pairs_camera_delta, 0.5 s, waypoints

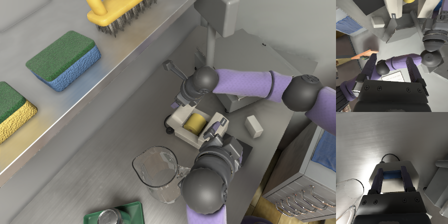R 34 -40 654, -32 22 92, 58 -72 38, 40. L 131 62 445, 44 -30 84, -62 -78 5, 68. Camera 678, -12 -53 -84

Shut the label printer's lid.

R: position x=+60 y=+41 z=-15 rotation rx=-0.3 ry=+0.1 rz=-0.4 grip=-2 | L: position x=+0 y=+0 z=+0
